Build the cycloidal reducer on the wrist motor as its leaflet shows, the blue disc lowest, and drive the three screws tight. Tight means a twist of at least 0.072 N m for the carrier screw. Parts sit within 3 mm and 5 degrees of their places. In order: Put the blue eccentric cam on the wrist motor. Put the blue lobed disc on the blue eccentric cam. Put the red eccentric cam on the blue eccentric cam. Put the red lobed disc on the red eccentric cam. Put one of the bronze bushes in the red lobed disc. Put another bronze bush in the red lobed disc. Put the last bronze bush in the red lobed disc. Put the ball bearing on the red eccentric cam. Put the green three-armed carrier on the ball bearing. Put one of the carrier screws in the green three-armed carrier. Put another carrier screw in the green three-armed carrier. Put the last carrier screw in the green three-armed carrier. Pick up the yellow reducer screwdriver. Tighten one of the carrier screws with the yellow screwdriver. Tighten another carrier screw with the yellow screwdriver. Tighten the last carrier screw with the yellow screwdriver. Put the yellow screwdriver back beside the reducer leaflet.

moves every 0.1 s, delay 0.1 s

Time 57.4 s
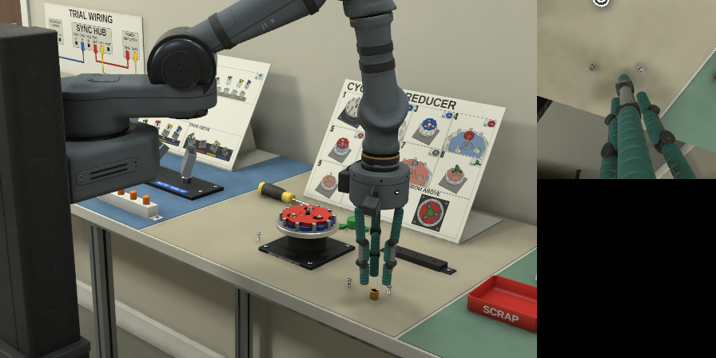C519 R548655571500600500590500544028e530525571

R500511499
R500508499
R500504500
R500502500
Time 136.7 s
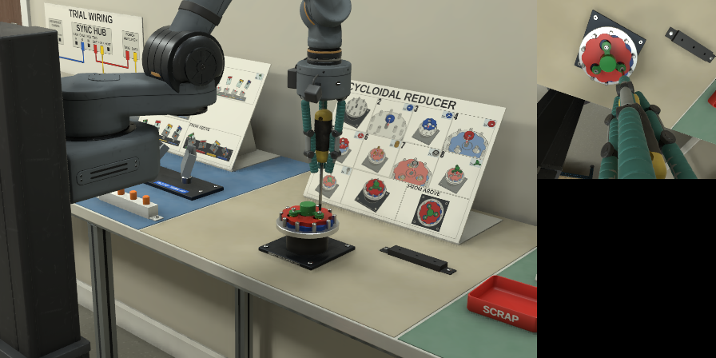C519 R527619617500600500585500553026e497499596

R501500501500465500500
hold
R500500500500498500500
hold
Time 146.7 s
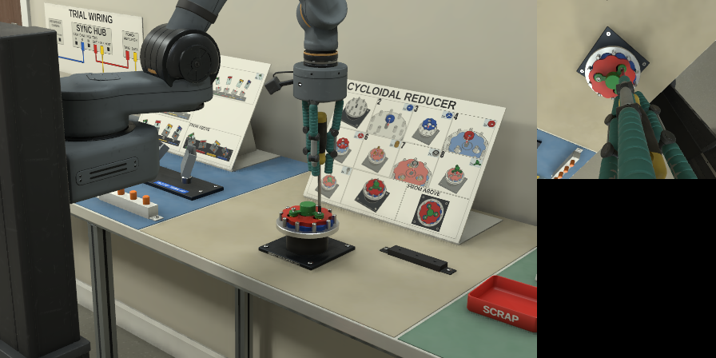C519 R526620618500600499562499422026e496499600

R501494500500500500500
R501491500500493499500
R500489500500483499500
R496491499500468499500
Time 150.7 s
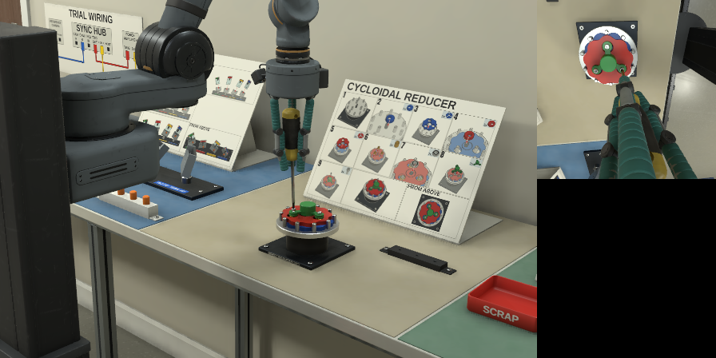C519 R513620622500600499485499401026e487496605

R504502502500559499500
R504502502500559499500
R504502501500560499500
R504502500500560498500
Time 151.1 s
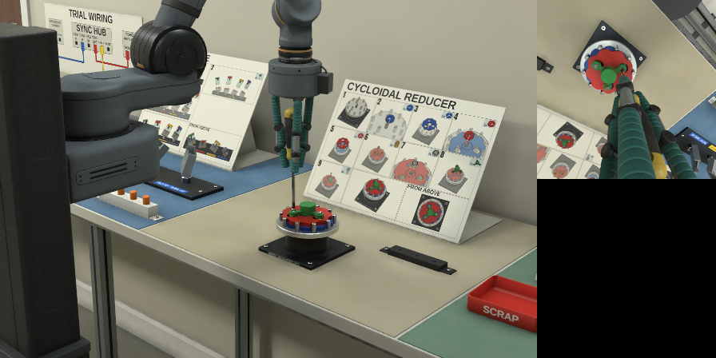C519 R514620623499600499414499449026e486496607

R504502499500560499500
R504502499500555499500
R503499499499535499500
R501496500499509499500
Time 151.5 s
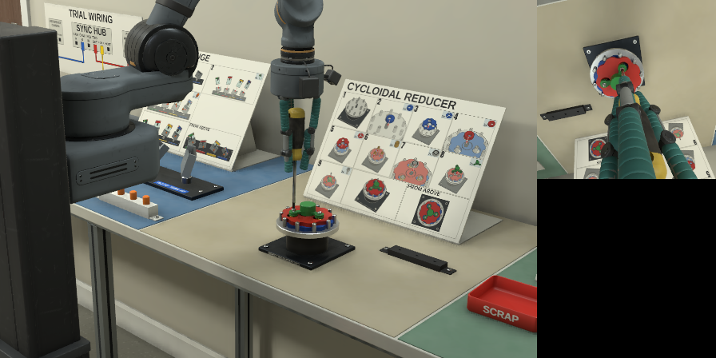C519 R515620623500600500404500527026e485497609

R500495500499478499500
R498497500500454500500e502497493
R498500499500443500500
R498501499500441501500
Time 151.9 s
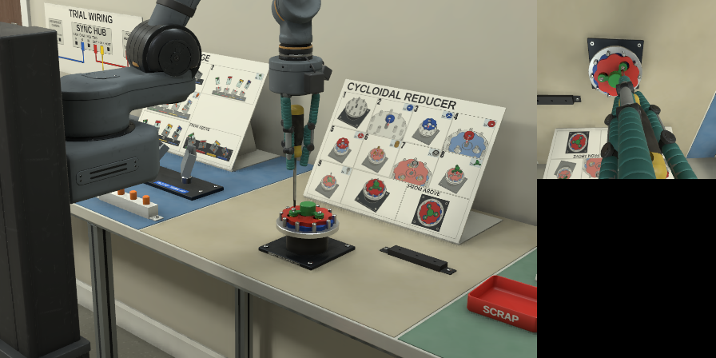C519 R514618623501600499401501487026e484496608

R497500499500442501500
R497499499500442501500
R498499498500441501500
R499500498500441501500
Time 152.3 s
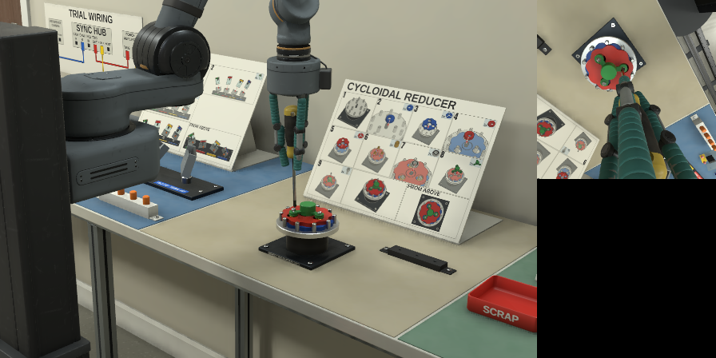C519 R513618622501600499447500415026e485495606

R500500498500441501500
R500500498500441500500
R500500498500441500500
R500500497499442501500
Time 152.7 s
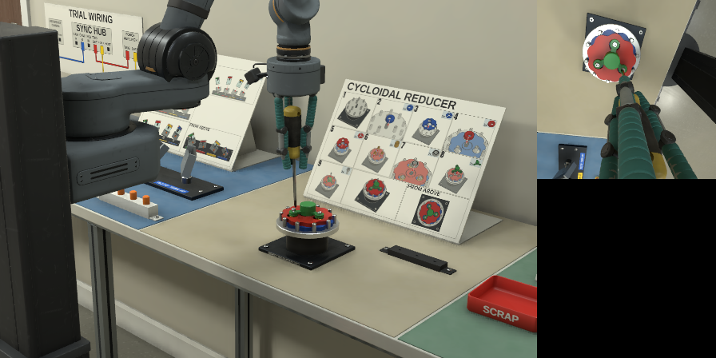C519 R513618622501600500532499405026e487495603

R501500498499441501500
R502500499500441501500
R502500499500441500500
R502500499500442500500
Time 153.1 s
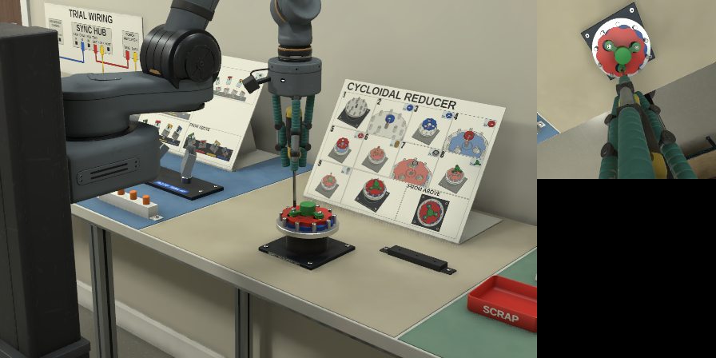C519 R514618621500600499593499464026e488496600

R502500499500442500500
R502499500499441501500
R503499501499441501500
R502500502500441500500
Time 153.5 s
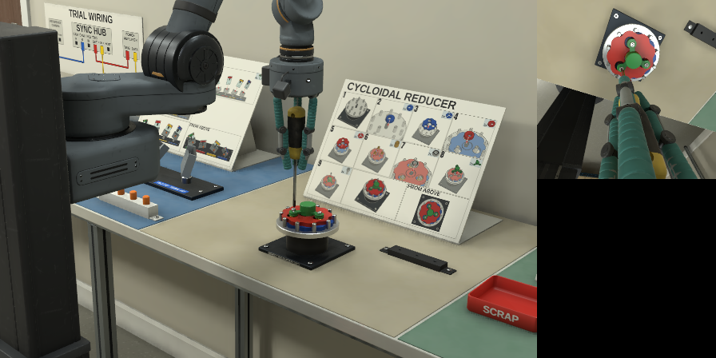C519 R515618621500600499588500548026e489496598

R501500502500441500500
R501500501500445500500
R501500501500465500500
hold
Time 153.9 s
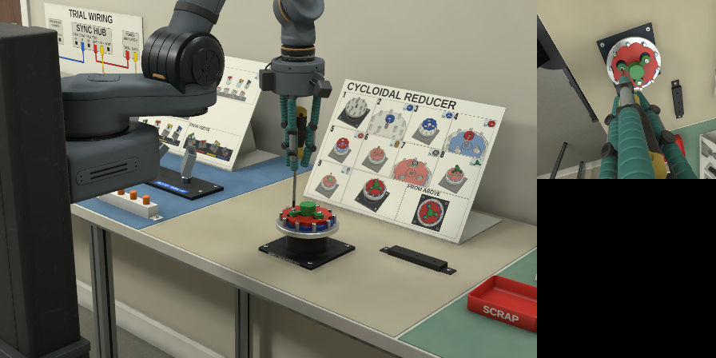C519 R516619621500600499525501597026e490497597

R500499500500498500500
hold
R500500500
hold
R500501500
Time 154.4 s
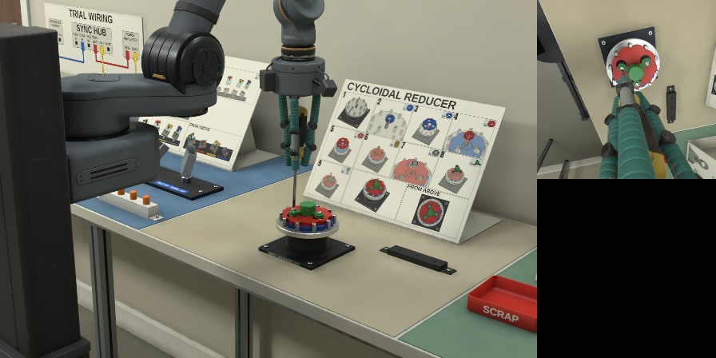C519 R516618621500600499521501598026e490497596

R500502500
R500504500
R500504500500504500500
R500503499500524500500
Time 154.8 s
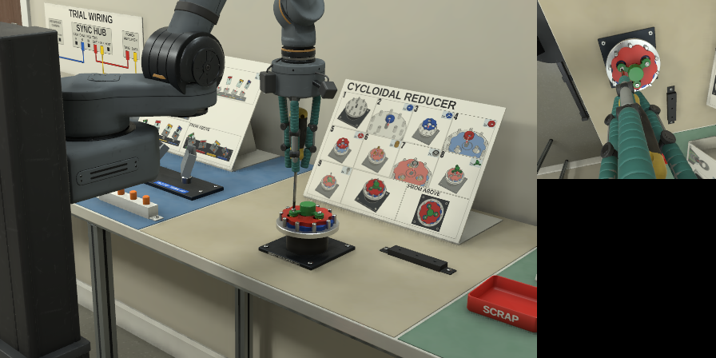C519 R516619621500600499521501598026e491498597

R500502498501546500500
R499502498501557499500
R499502499500559500500
R499502500500559500500
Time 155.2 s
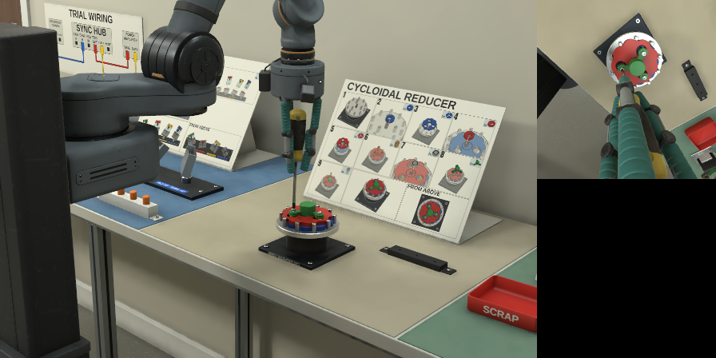C519 R515620620501600500570500572026e491497597

R499502500500560500500
R499502501501560500500
R499502501501560500500
R499502502500560499500
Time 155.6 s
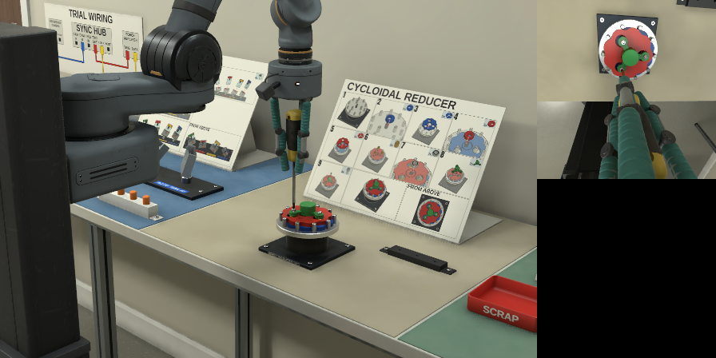C519 R514620620500600499600500492026e490497599

R499502502500559499500
R500502502501559499500
R501502502501560499500
R502502503501560499500
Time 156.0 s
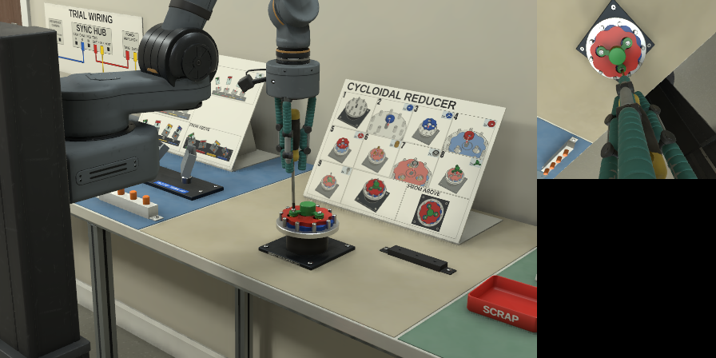C519 R513620621500600499558499419026e488496602

R502502503501560499500
R503502502501560499500
R503502502501559499500
R504502502500560499500
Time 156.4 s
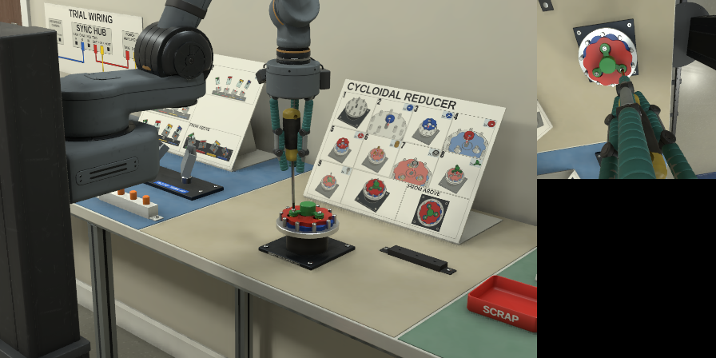C519 R513620622500600499474499403026e487496605

R504502502500560499500
R504502501500560498500e500501504
R504502500500560498500e500501504
R504502499500559499500e499502505
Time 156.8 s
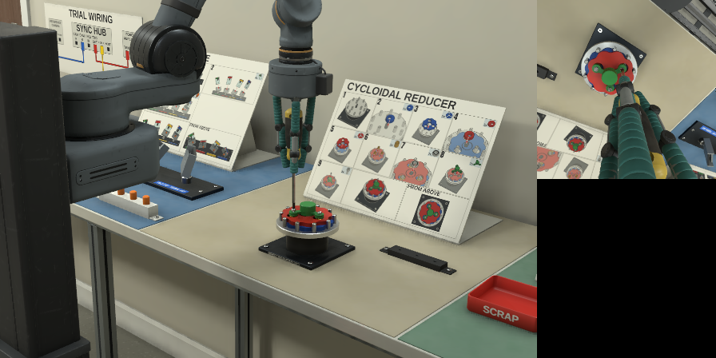C519 R514620623500600499409499459026e486496608

R504502499500556499500
R503499499499536499500
R501496499500509499500
R500496500500478499500
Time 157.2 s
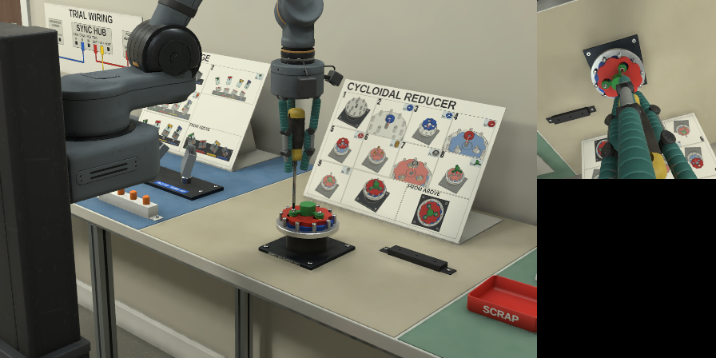C519 R515620623500600500405500530026e486497609

R499498500499454499500
R497499500499443500500
R497500500500442501500
R498500499500441501500
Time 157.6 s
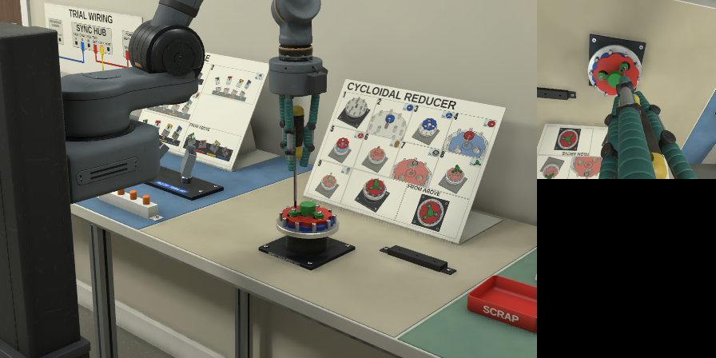C519 R514619623501600499403501476026e485496608

R498500498500441501500
R498500498500441501500
R498500498500441501500
R499500498500441501500
